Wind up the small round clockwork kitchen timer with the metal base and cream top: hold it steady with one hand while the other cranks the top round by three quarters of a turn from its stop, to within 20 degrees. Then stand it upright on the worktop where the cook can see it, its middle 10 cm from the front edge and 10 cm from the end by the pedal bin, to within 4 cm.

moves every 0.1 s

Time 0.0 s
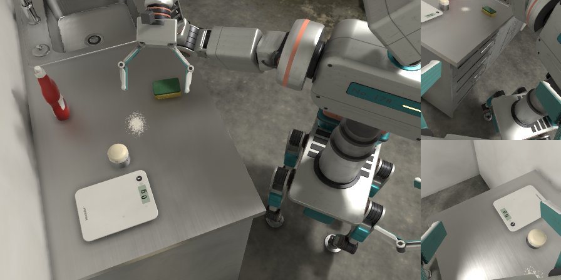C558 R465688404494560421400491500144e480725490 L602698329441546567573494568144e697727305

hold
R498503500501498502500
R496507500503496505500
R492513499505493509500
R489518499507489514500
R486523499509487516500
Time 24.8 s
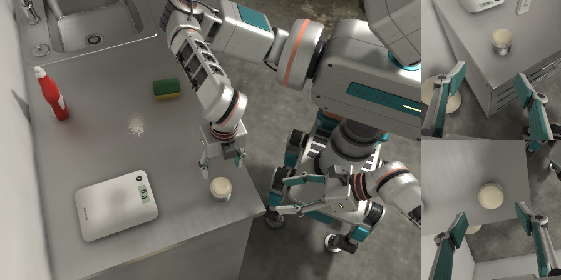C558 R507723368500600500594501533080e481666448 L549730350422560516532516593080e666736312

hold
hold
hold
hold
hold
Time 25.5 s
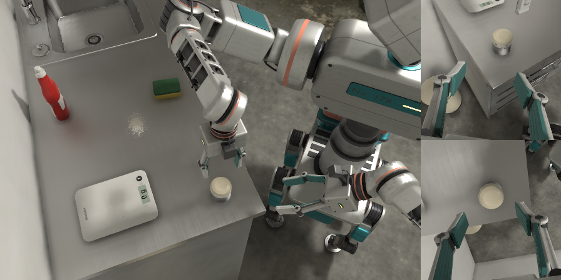C558 R507723368499600500594501533080e481666448 L549730350422560516532516593080e666736312

hold
hold
hold
hold
hold
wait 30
done
